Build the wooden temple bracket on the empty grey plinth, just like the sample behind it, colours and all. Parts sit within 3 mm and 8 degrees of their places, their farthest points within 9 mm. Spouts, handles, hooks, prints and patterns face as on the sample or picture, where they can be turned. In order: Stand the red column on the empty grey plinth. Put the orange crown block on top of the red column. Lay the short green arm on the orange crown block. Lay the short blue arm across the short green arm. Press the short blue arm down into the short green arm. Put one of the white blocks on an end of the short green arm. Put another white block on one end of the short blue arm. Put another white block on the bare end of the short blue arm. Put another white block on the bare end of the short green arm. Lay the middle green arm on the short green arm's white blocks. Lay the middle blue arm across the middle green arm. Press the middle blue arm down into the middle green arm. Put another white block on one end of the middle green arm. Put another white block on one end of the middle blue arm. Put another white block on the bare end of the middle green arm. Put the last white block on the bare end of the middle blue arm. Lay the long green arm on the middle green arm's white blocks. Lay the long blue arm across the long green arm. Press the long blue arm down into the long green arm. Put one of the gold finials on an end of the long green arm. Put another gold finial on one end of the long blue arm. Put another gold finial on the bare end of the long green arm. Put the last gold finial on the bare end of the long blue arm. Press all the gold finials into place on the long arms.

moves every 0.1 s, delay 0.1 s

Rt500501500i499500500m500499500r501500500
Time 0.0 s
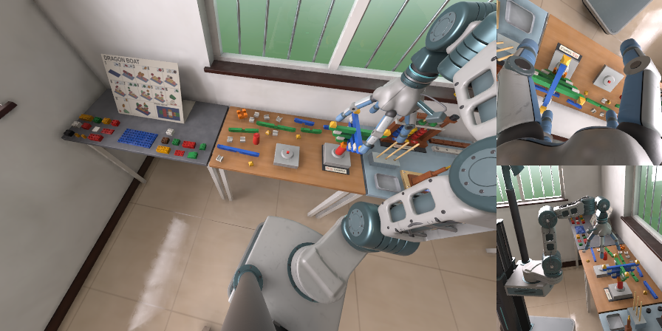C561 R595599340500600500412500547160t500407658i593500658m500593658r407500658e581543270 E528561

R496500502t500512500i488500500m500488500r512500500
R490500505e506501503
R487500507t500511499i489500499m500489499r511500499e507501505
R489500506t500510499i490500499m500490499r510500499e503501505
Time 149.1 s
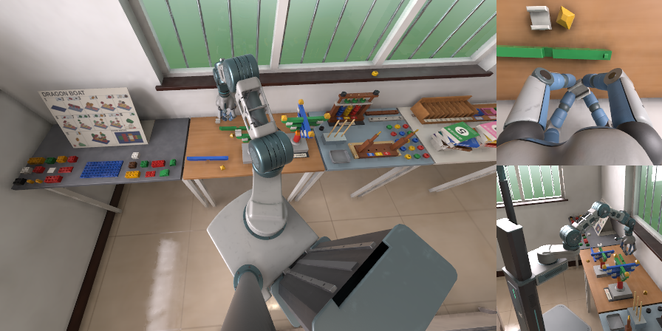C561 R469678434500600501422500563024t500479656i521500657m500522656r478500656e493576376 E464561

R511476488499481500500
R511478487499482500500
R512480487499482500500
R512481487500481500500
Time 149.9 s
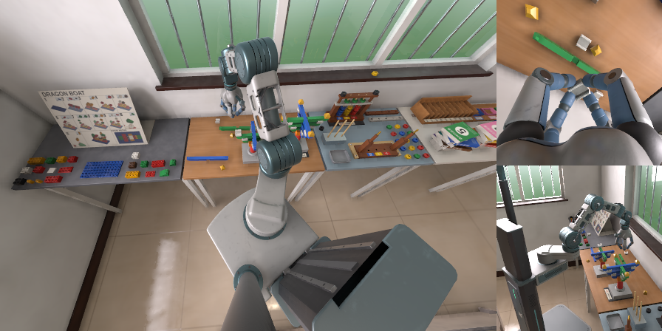C561 R479661423500600501401500513024t500479656i521500657m500522656r478500656e504561364 E464561

R516482484499482500500
R517481482500482500500
R520480479500485500500
R523477475499489500500
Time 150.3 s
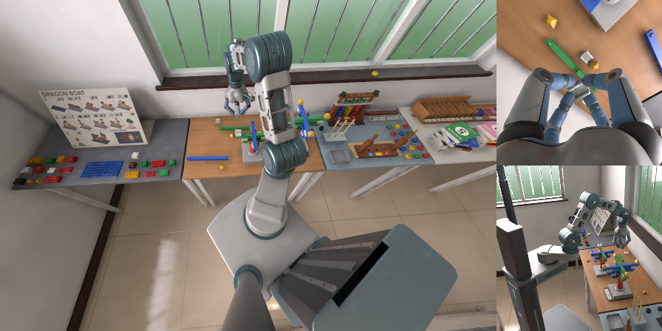C561 R485654416500600501401500490024t500479656i521500657m500522656r478500656e510556358 E464561

R527475470499494499500
R530476468
R529481469e528487467
R525487474
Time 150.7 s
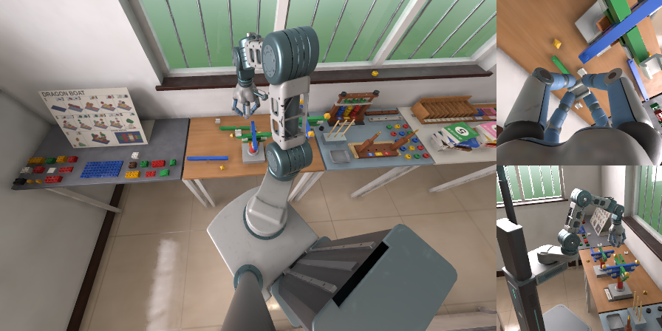C561 R498643402500600501402500482024t500479656i521500657m500522656r478500656e523547341 E464561

R518496481
R510503488
R505507495
R502506499
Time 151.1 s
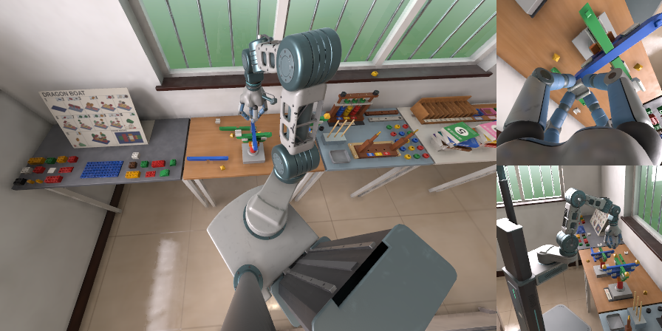C561 R504643396500600500402500482024t500479656i521500657m500522656r478500656e527546336 E464561

R500504500
hold
hold
hold
R499504499499495500500
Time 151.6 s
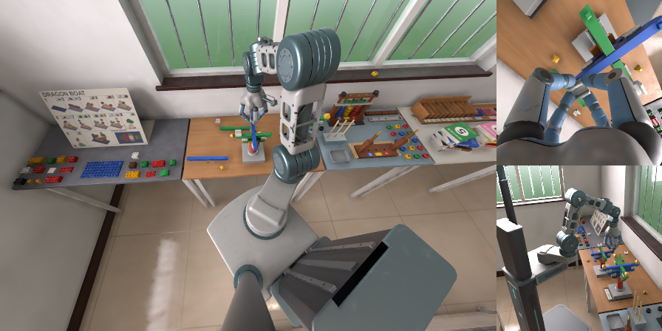C561 R504644396500600500402500482024t500479656i521500657m500522656r478500656e527546337 E464561

R499508499499491500500
R499507499499493500500
hold
R500501500
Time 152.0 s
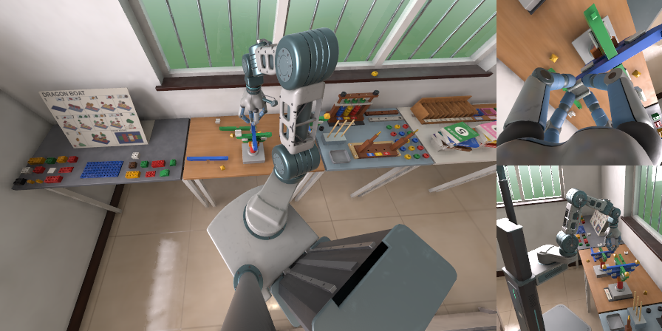C561 R503647396500600498404500474024t500479656i521500657m500522656r478500656e526546338 E464561

R500502500
hold
hold
hold
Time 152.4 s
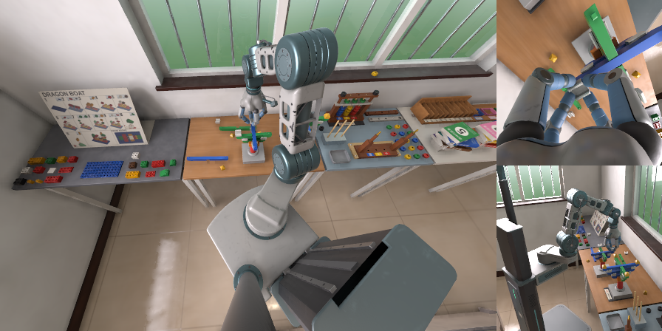C561 R503647396500600498404500474024t500479656i521500657m500522656r478500656e526546338 E464561

R500499500t500503499i494500497m500495498r505500498
Rt500499500i501500500m500499500r501500500
R500498500t500498500i502500500m500502500r498500500
R500496500t500496500i504500500m500504500r496500500
R500488500t500491500i511500500m500510500r490500500
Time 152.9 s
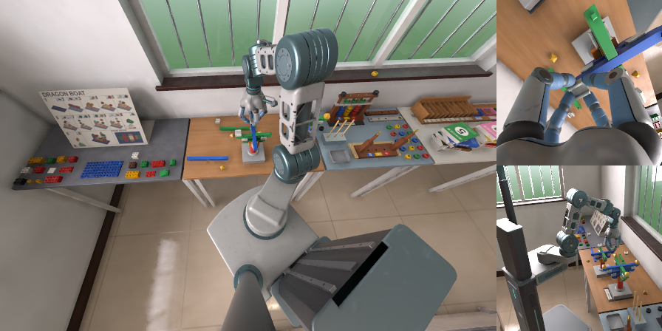C561 R503647396500600498403500474028t500477656i523500657m500524657r476500657e526546338 E464561

R498479501t500491500
R493474504500498500500t500493501m500507501
R486476507500495500500r497500501
R478486512500493500500
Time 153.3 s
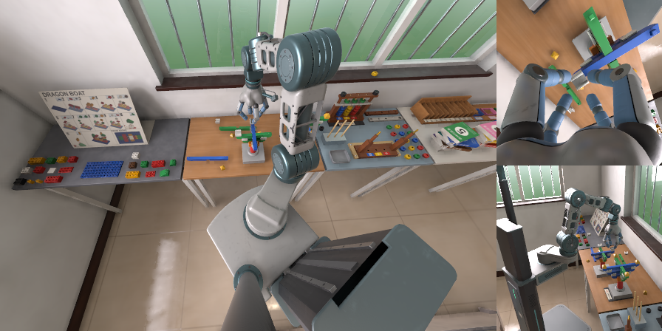C561 R501638397500600499404500472046t500468657i533500657m500533657r467500657e526545336 E464561

R472498516500492500500
R468514518500490500500
R467528518501488500500
R470539516501486500500
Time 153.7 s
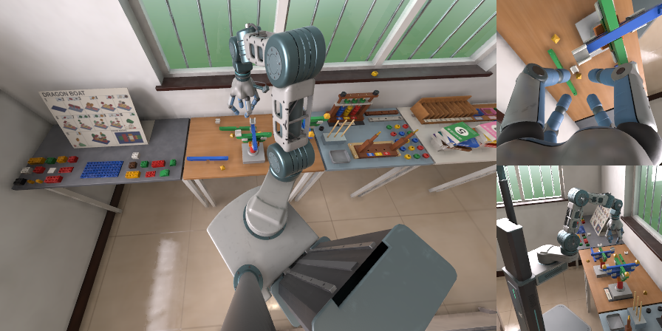C561 R490639403501600498409500459047t500467657i533500657m500533657r466500658e517549345 E464561

R475544514501485501500
R481548512501485501500
R486551509501485501500
R491553506501487500500
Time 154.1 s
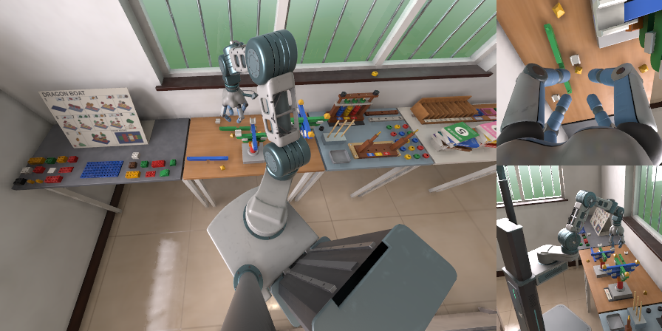C561 R480658409500600499420500441047t500467657i533500657m500533657r466500658e508556357 E464561

R497551504502489500500
R506544502502492501500
R513534500501495501500
R515522499
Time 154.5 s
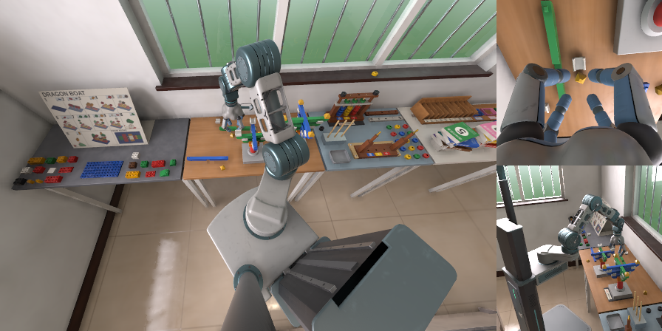C561 R480678411500600500429500430047t500467657i533500657m500533657r466500658e505564365 E464561

R513512498
R507507499
R502506500
R500504500
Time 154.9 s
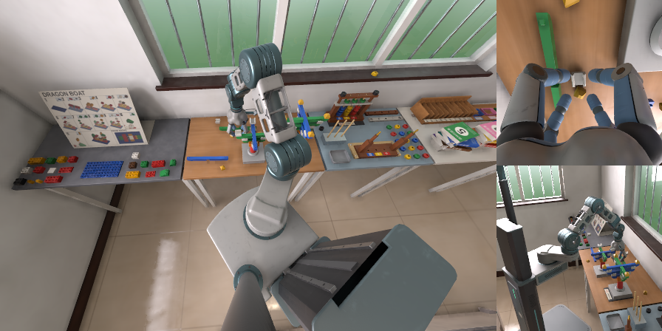C561 R484684410500600500430500429047t500467657i533500657m500533657r466500658e506566366 E464561

hold
hold
hold
R500507500
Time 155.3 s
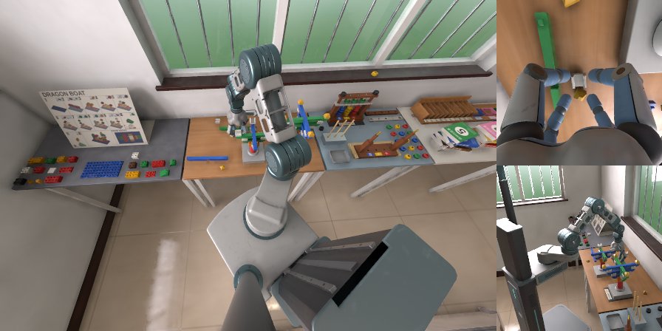C561 R484684410500600500430500429047t500467657i533500657m500533657r466500658e506566366 E464561

R500513501500501499500e498510504
R500515501
R500513500
R499511500
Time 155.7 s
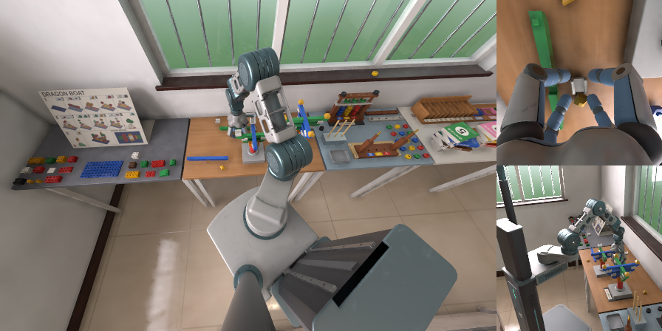C561 R484690410501600500429501430047t500467657i533500657m500533657r466500658e505570368 E464561

R499508500
R500504501
hold
hold
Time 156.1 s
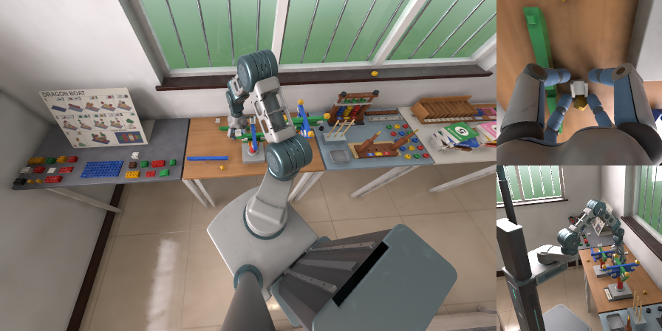C561 R484691411500600500429500430047t500467657i533500657m500533657r467500657e504571369 E464561

Rt500511500i489500500m500489500r511500500
hold
Rt500505500i495500500m500495500r505500500
R501503499t500504499i494500498m500494498r507500498
Rt500507497i490500496m500490496r511500496
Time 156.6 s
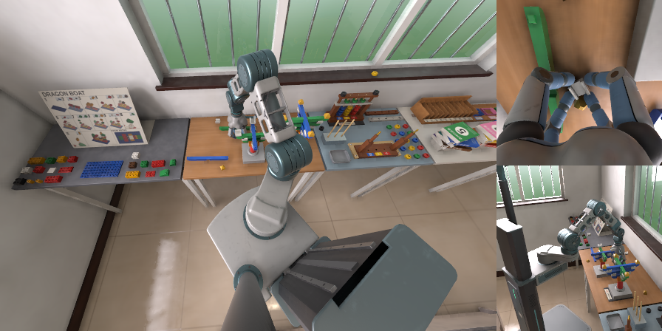C561 R483691411500600500429500430030t500476657i525500657m500525657r475500657e504571369 E464561

Rt500508497i488500495m500487495r513500495
R500496499m500490496
R499484500
R498468503500503500500
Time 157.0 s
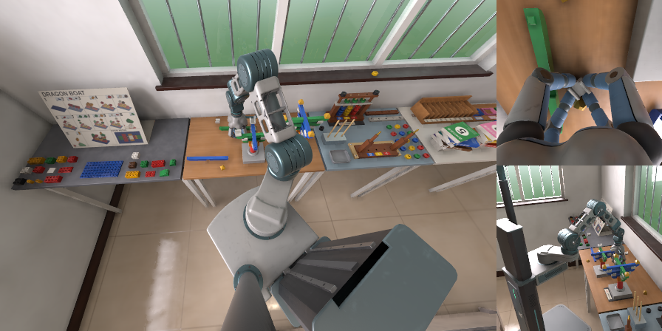C561 R484689411500600500429501430024t500478656i522500656m500522656r479500656e505569368 E464561

R497457505500506500500
R498450506500510500500
R499446505499514500500
R502445502499517500500
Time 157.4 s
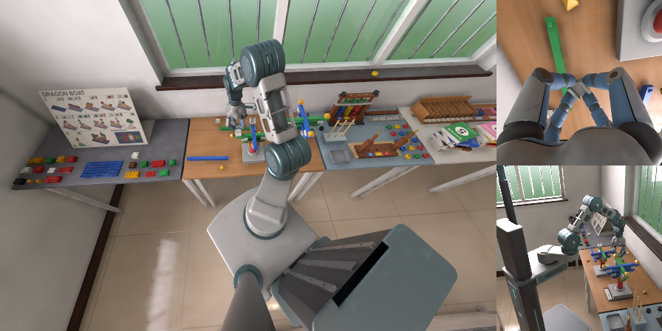C561 R483668413500600501420501440024t500478656i522500656m500522656r479500656e508560361 E464561

R506445499500518500500
R512447494500519500500
R519450488499519500500
R526457481499517500500
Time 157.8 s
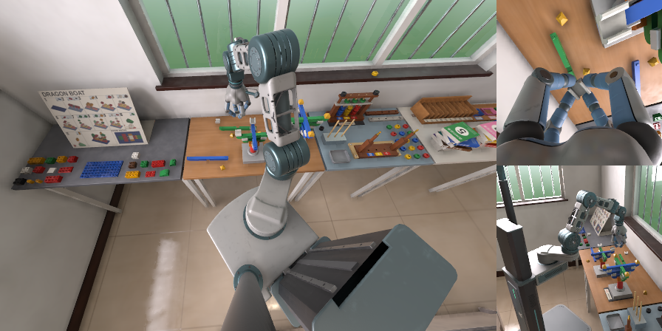C561 R487646410500600501407500464024t500478656i522500656m500522656r479500656e514551350 E464561

R533466474499516500500
R537477469499512500500
R540488465499507500500e532490463
R542497464e532492464
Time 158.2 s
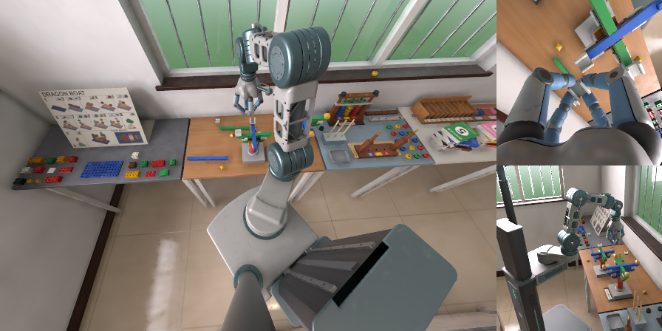C561 R502635398500600501402500481024t500479656i522500656m500522656r479500656e527545334 E464561

R542504463
R538510466
R532514470
R526514477
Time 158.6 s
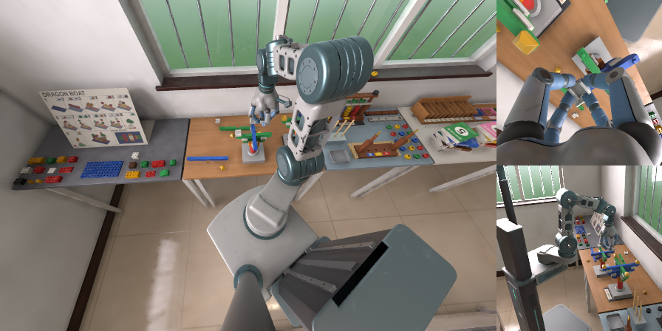C561 R518639384500600501402500481024t500479656i522500656m500522656r479500656e536543321 E464561

R518512484
R510510491
R504509496
R501506499
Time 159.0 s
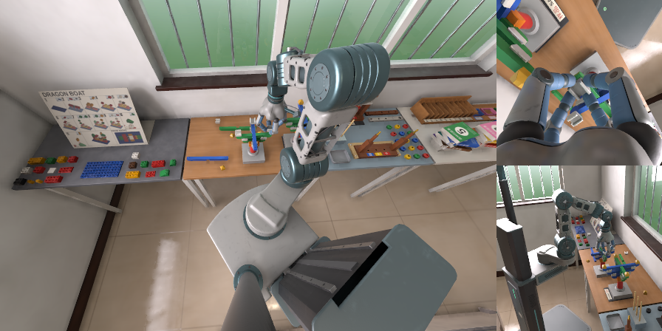C561 R523644379500600500402500481024t500479656i522500656m500522656r479500656e539543318 E464561

hold
hold
hold
R499505501500499500500
R498509501500497499500
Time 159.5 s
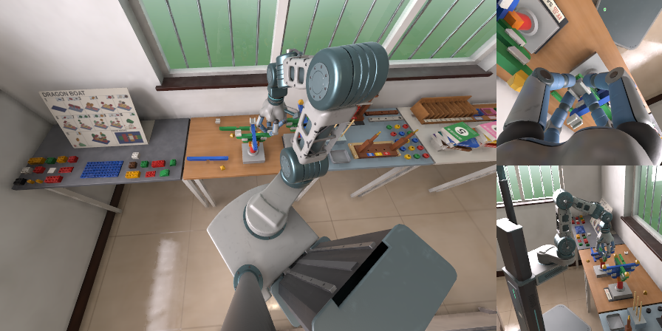C561 R523644379500600500402500481024t500479656i522500656m500522656r479500656e538543319 E464561

R499508501
R500504500
R500502500
hold
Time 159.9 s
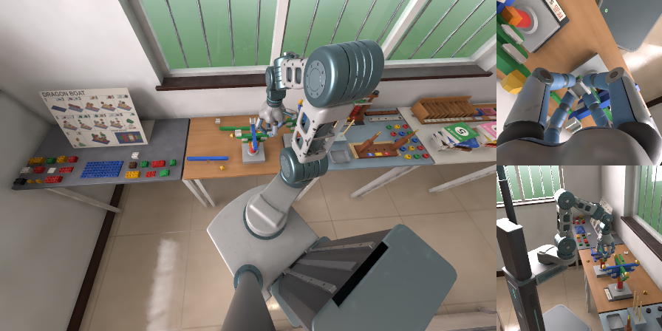C561 R523647379501600500402501478024t500479656i522500656m500522656r479500656e538543321 E464561

hold
R499499500t500504498i493500497m500493497r507500497
Rt500501499i498500499m500498499r502500499
R500499500t500499500i501500500m500501500r499500500
R500497500t500497500i503500500m500503500r497500500
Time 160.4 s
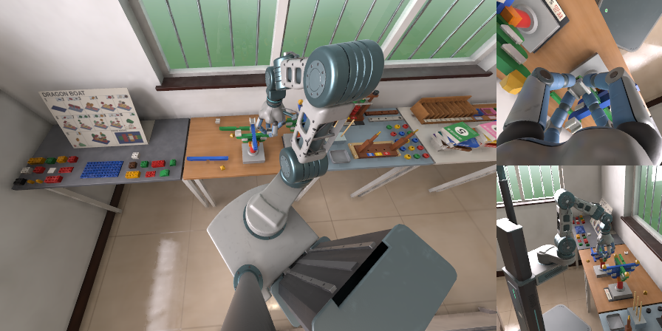C561 R523647379501600500402501478025t500478656i522500656m500522656r478500656e538543320 E464561

R500488500t500495500i505500500m500505500r495500500
R497479501t500489501i511500501m500512501r488500501
R490475505500499500500m500510501r490500501
R481476511500497500500t500493501
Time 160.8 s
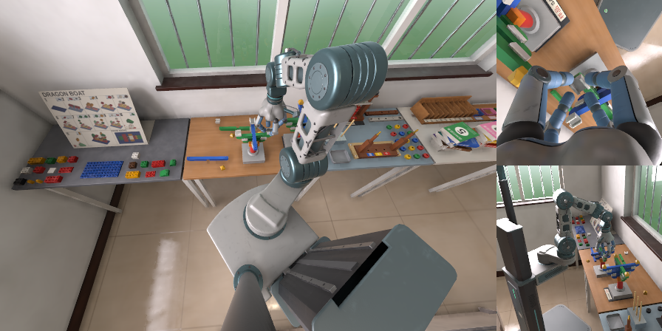C561 R522641380501600500402501478041t500470657i530500657m500530657r470500657e538543318 E464561

R469482518501495500500r497500500
R459489524501493500500
R454497527501492500500r499500500
R454503528501491500500
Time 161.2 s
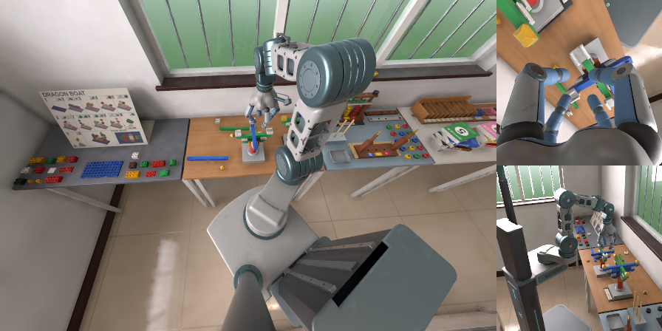C561 R508634388501600501405501470050t500465657i534500657m500534657r466500657e531543326 E464561

R455508528501490500500m500501500
R455512528501489500500
R456516529502489500500
R458518529502489500500
